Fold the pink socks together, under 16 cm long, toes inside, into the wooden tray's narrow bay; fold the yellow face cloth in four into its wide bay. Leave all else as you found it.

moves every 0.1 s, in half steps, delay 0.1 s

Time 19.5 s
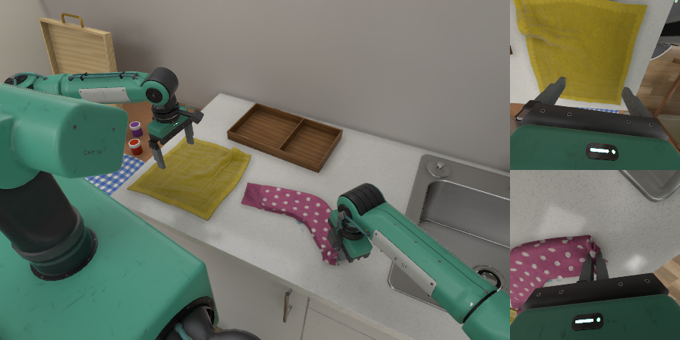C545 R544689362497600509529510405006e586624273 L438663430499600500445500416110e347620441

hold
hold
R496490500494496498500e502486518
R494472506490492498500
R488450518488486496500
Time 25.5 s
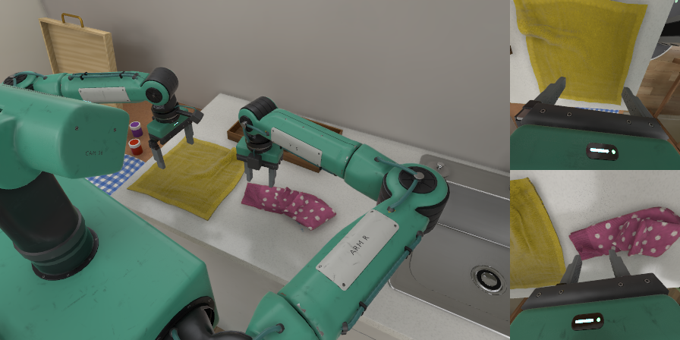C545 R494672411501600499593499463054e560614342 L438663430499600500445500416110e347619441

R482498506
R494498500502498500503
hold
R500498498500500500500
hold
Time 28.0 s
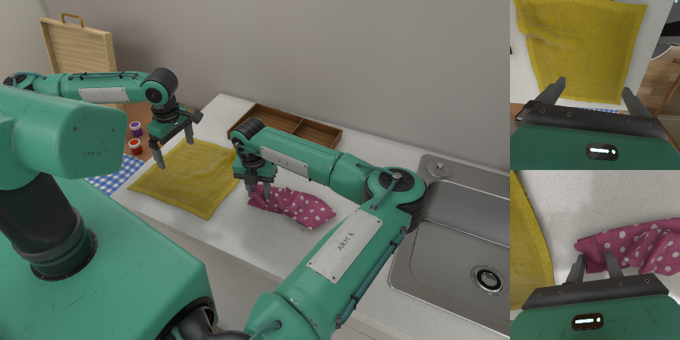C545 R496688411509600498595490471037e556620347 L438663430499600500445500416110e347619441

R518510490498500498490
R508508494498500498490
R504508496498500498490
R502508496498500500490
R504508496498500500491
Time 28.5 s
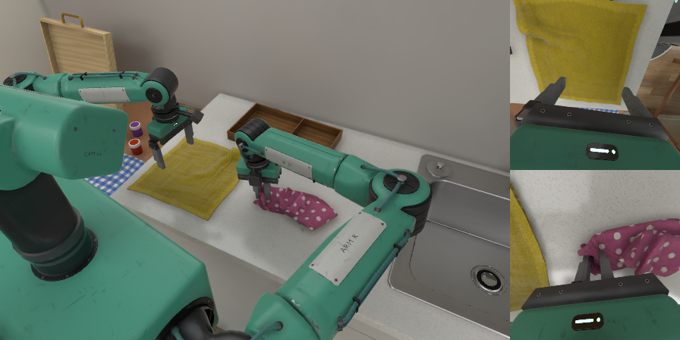C545 R498688410510599497595490471011e557620345 L438663430499600500445500416110e347619441

R502506496500500500495
R502506496
hold
R502504496
R504494494502502506500
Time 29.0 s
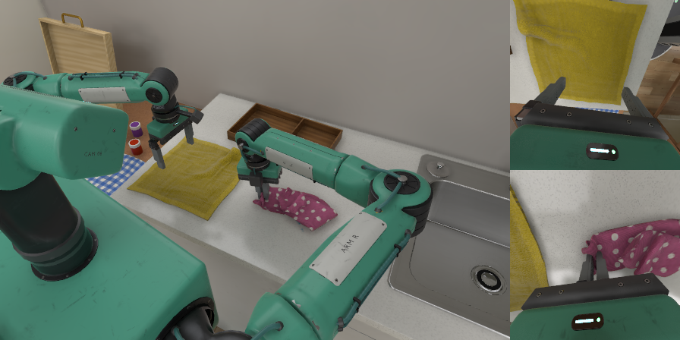C545 R498688410510599497595490471006e557620345 L438663430499600500445500416110e347619441

R508480492506504516500
R516460490512506524500
R524446486514508528500
R534442480514508528500
R544446476512508526500
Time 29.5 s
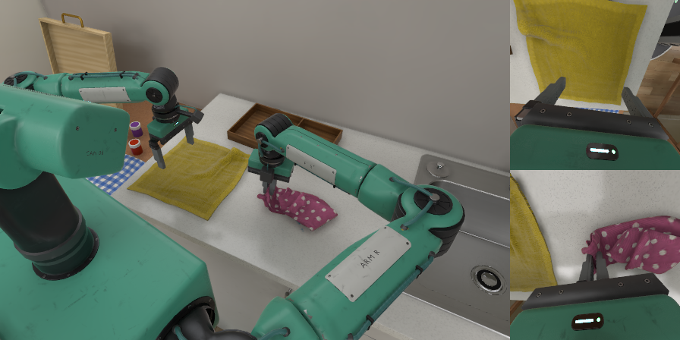C545 R503680408492600505594510466006e566621336 L438663430499600500445500416110e347619441

R558454474512510524500
R566466470512510524500
R570482466512508524500
R568496466510508522500
R562512468510510522500
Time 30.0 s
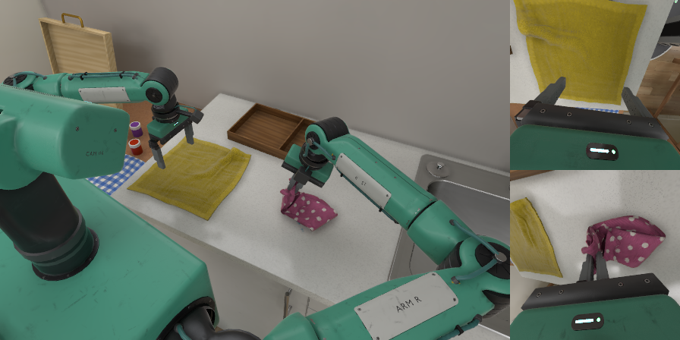C545 R519671401471594518586534461006e579624312 L438663430499600500446500416110e346619441

R554526472510510522500
R544534478508510522500
R536538482508510522500
R524536488506508518500
R514528492504506514500e500522476
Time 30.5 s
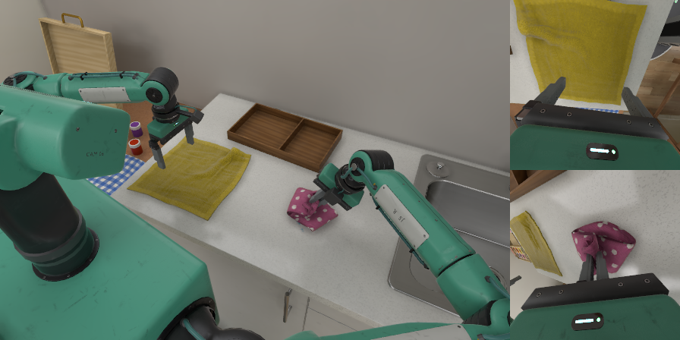C545 R532679395455585528573553457006e584634292 L438663430499600500445500416110e346619441

R506514496e500508490
R502502496502500502500
R498498498
hold
hold
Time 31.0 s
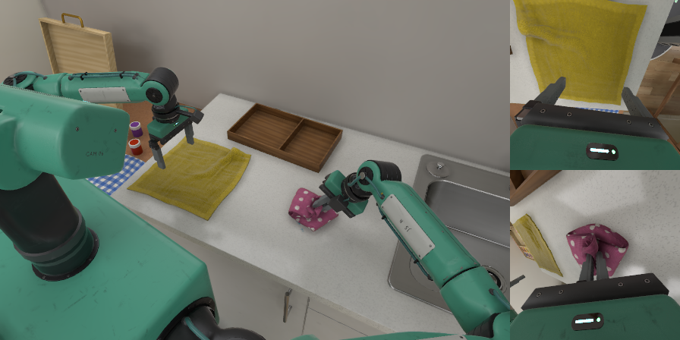C545 R533682395451582530570557457006e584637288 L438663430499600500445500416110e346619441

hold
hold
R498500498
hold
hold
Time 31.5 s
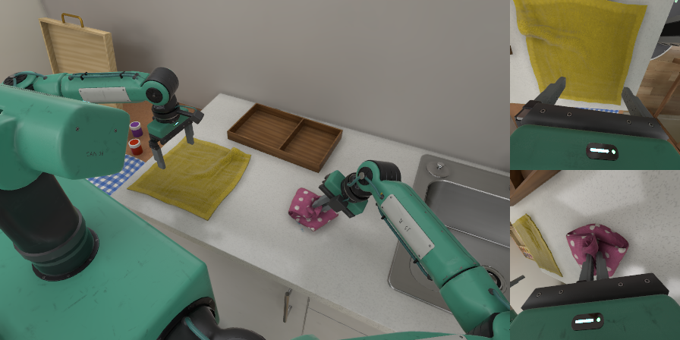C545 R533682395451582530570557457006e584637288 L438663430499600500445500416110e346619441

hold
R498498498500500500516
hold
hold
hold
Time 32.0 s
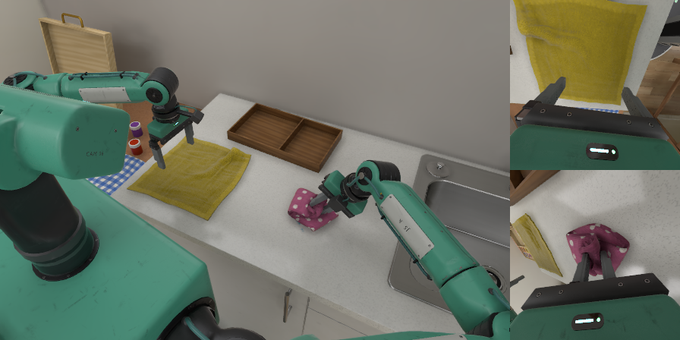C545 R533682395451582530570557457022e584637288 L438663430499600500445500416110e346619441

R506494496498500496500
R516488490494500490500
R526480482488500482500 L506498496
R534472474484500474500 L520498490
R538462468482500472500 L546500482
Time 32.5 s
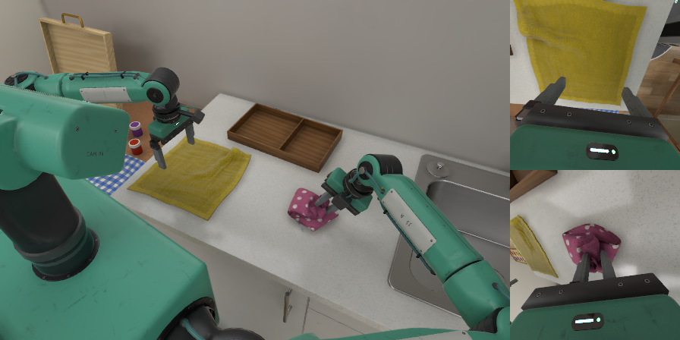C545 R537679392460588525575547454022e585634289 L439663429499600500446500416110e347619441

R540450462482500472500 L572500472
R544448452484500474500 L590500466500498498500
R548454440486500476500 L596500463
R552464428488500482504e506466456 L598500463
R554476420490500486500e504476438 L598500463
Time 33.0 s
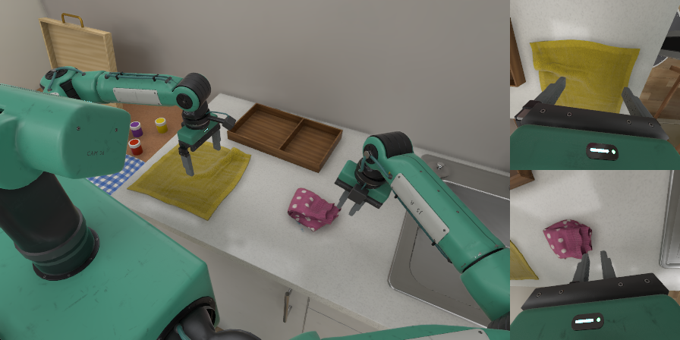C545 R550667380482598511583521449022e586622286 L461664422500600500446500416110e369620448

R558486416492500488507e502488428 L598500463
R558490416494500490500e498496428 L598502463
R558488418494500490503e496496426 L596500465500498500500
R556488418492500490500 L596500465
R554488420492500490503 L596500465
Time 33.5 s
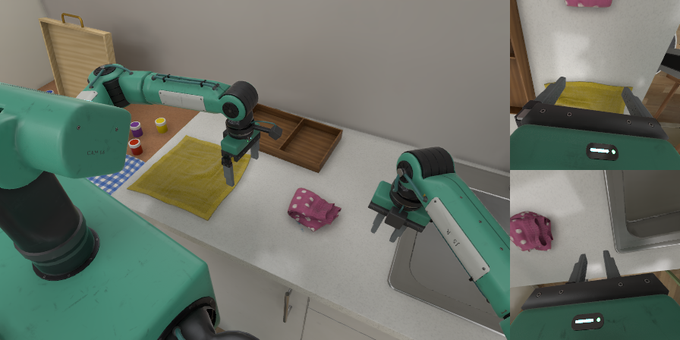C545 R566664358493600505585509448032e586618266 L488664412499600500447499415110e400619449

R554490424494500490500 L594502465500500498500
R544490436494500492500 L594500465
R528492454 L594500465
R514494476498500496500 L594502467500498498500e592492456
R504496492 L592502468
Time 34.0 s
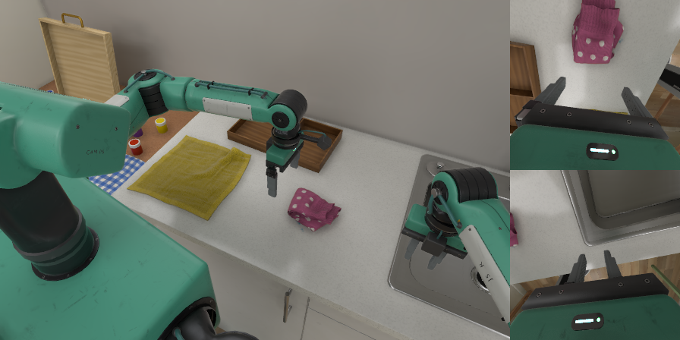C545 R578662342499600501585501447035e583618249 L515665403499600500447499415110e427619441

L576500472
L552500480
L528498490
L508498496
hold
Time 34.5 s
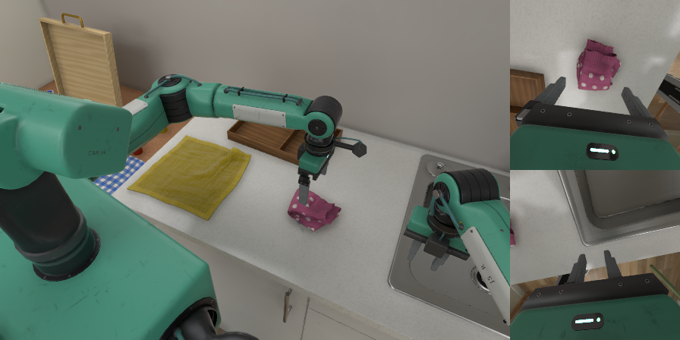C545 R579662341500600500585500447035e583618249 L531665397500600500448500415110e443618431

hold
R498498498
hold
L498500500
L498514496500504498500
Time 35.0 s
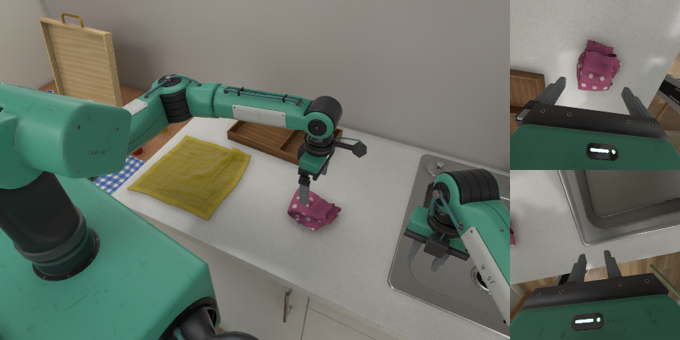C545 R579662341500600500585500447035e583618248 L531665397500600500448500415110e444618431

L496532492500508498500
L496554488500512500500
L498568486500514500500
L498572488500510500500e506536494
Re502496504 L498562494500506500500e504526496
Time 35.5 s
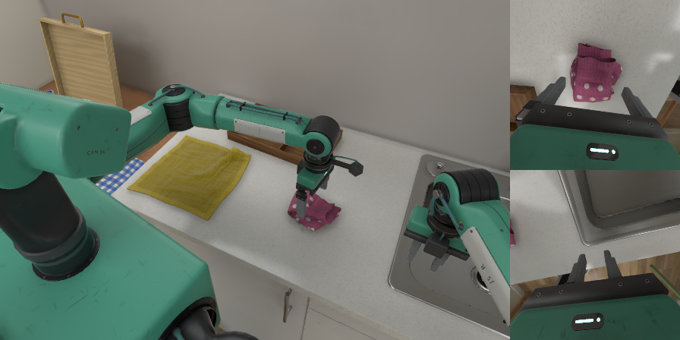C545 R579662341500600500585500447035e583618248 L531678395500600500440500420110e444625431

L498548498
L496534498500500498478
L494518500
L494504502500500500471
L494502502
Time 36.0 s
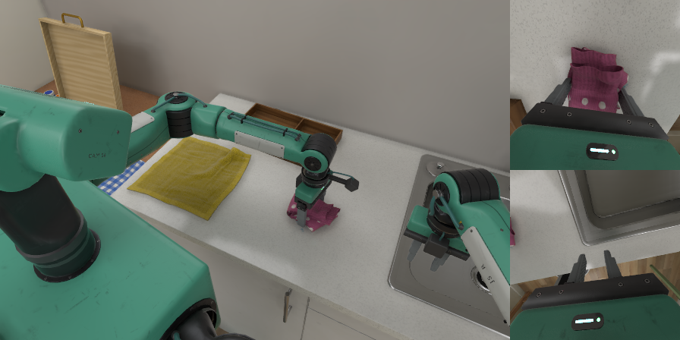C545 R579662341500600500585500447035e583617248 L531688395501600500439501421078e444630431

L494502502500500500490
L494502502500500500490
L492502500498500502490
L492502502498498502490
L494502502500498500490
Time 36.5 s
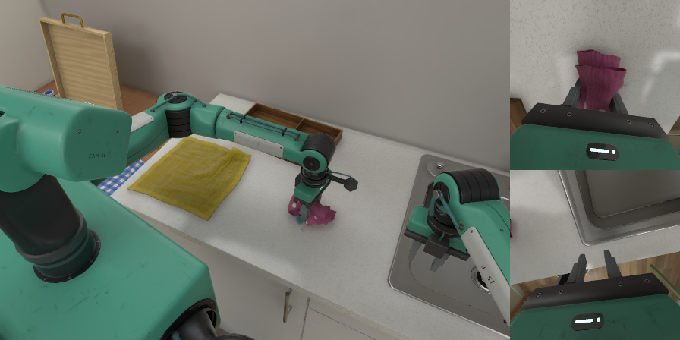C545 R579662341500600500585500447035e583617248 L530688395501600500439501421047e443630431

L494500502500500500490
L496500500498500502490
L496500500498500502490
L496500498500500500490
L496500498500500500490
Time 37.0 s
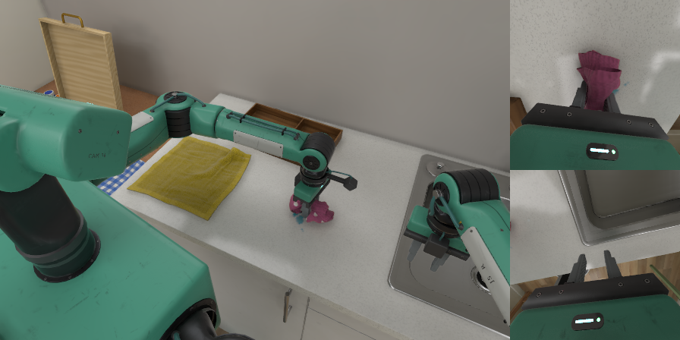C545 R579662341500600500585500447035e583617248 L530688395500600500439500421022e443630431

L496500500500500500490
L496500500500500500490
L496500500500500500491
L498500500500500500491
L498500500500500500491
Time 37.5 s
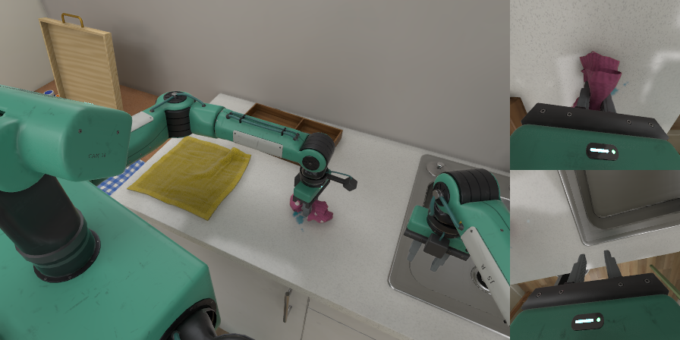C545 R579662341500600500585500447035e583617248 L530688395501600500439501421017e443630431

hold
hold
L496490502500496500500
L496474506500492500500
L498448514500486500500
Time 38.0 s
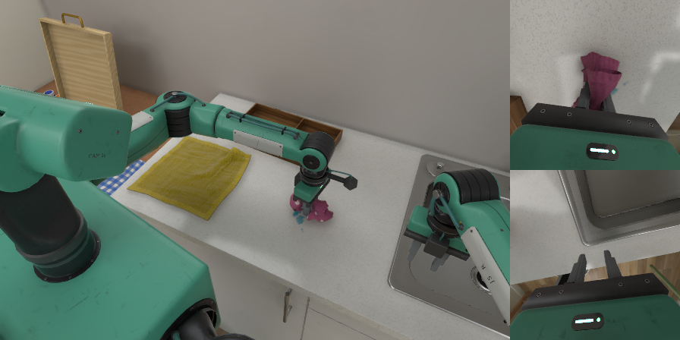C545 R579662341500600500585500447035e583617248 L530687395500600500440501420017e443630431

L500424522500480500500
L502422530500472500500
L502440536500466500500
L504460544500464500500e498474504
L502474548500464500500
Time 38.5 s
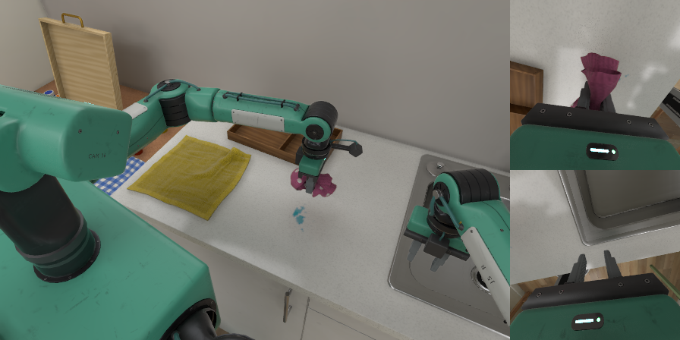C545 R579662341500600500585500447035e583617248 L531670403500600500461500408016e442622433

L504484548500464500500
L502492548500464500500
L504496550500462500500
L504498552500462500500
L504500550500464500500
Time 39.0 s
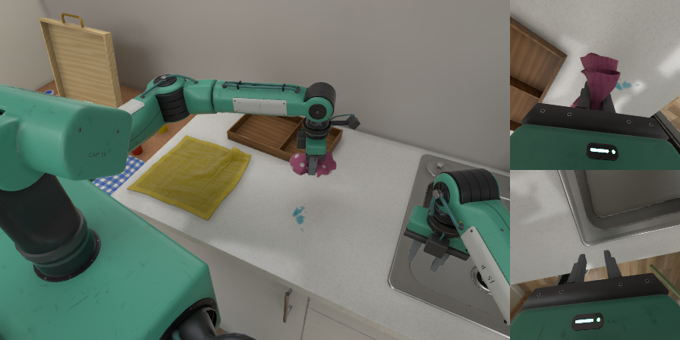C545 R579662341500600500585500447035e583617248 L532667417500600500494500400016e440619434

L504500550502464500500
L504500550502462500500
L502500550500464500500
L502500550500464500500
L504500550500464500500
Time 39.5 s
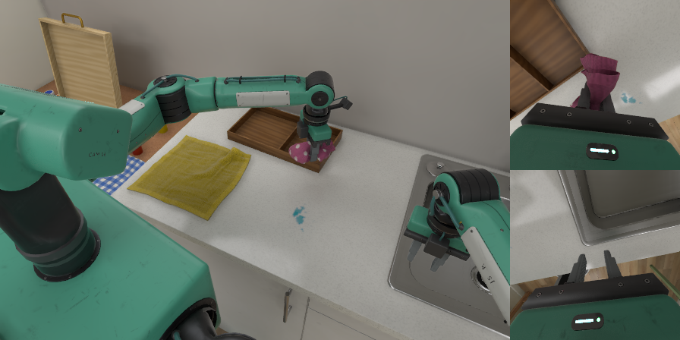C545 R579662341500600500585500447035e583617248 L534668430500600500526500404016e440620434

L504498550500464500500
Re500500504 L504498550502462500500e512492492
L502500550502462500500e516492490
L502500550500464500500e518500488
Re502506508 L504500550500464500500e522502484
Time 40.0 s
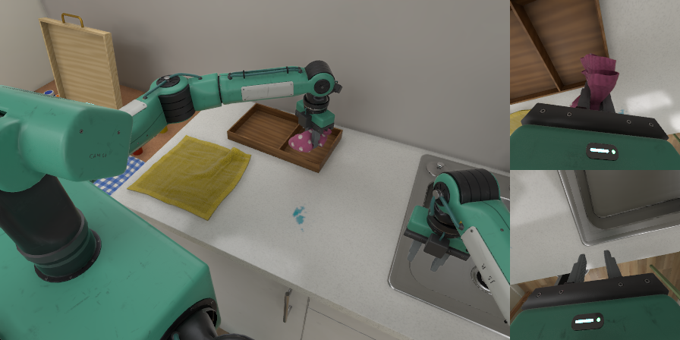C545 R579662341500600500585500447035e583617248 L536668444500600500557500418015e442619432

L504502550500464500500e524502480
L504500550502464500500e528498478
L504498550502464500500
L502498544502466500500
L500498534500472498500
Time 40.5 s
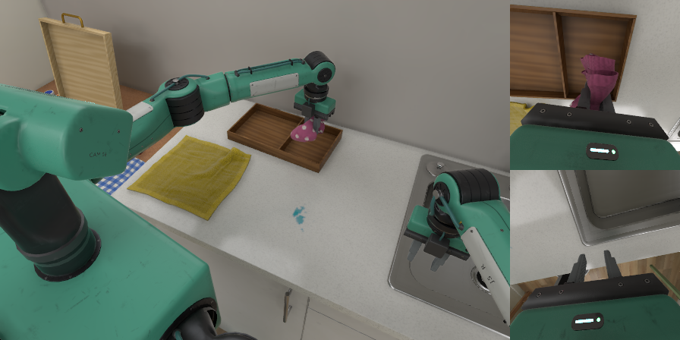C545 R579662341500600500585500447035e583618248 L538668458500600500581500441015e448619428

L498498522500482498500
hold
hold
hold
hold
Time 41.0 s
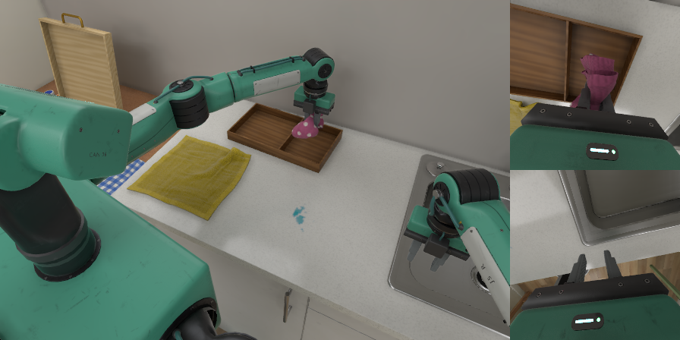C545 R579662341500600500585500447035e583618248 L538668462501600500586499449015e451618425

hold
hold
L494498498
hold
hold
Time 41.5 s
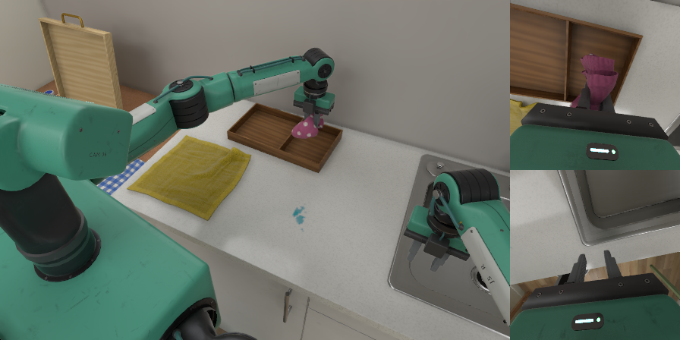C545 R579662341500600500585500447035e583618248 L538668462501600500586499449015e451618426

hold
L498512498500500500500
L502528498500502502500
L502542498
L502548496502502500500
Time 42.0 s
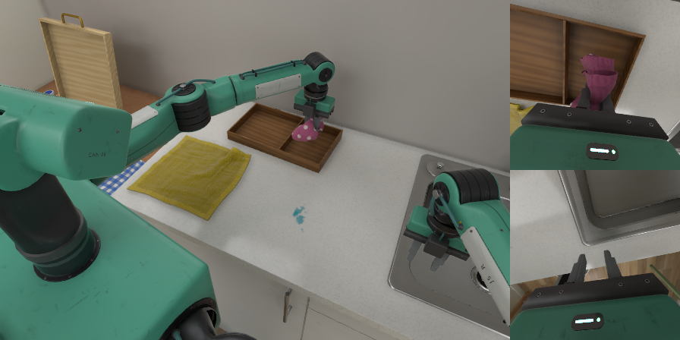C545 R579662341500600500585500447035e583618248 L539673462500600499585500448015e453620424

L498548498
L496544498
L496536500
L496530498
L496516496
